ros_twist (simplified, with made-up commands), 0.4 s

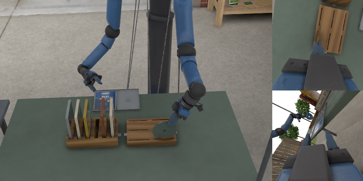R 425 -172 5, 53 85 0, 52 -33 -79, 52. L 643 416 143, 27 -42 -86, -86 -50 -2, 0. Base. Camera 1762 850 1303, -68 -38 -63, -47 88 -2

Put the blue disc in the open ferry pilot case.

right_twist: {linear: {x: 0.000, y: 0.000, z: 0.000}, angular: {x: 0.00, y: 0.00, z: 0.00}}
right_gripper: {position: 0.052}
left_twist: {linear: {x: -0.041, y: -0.060, z: 0.082}, angular: {x: -0.09, y: -0.15, z: 0.34}}
left_gripper: {position: 0.000}
cmd_vel: {linear: {x: 0.000, y: 0.000}, angular: {z: 0.000}}
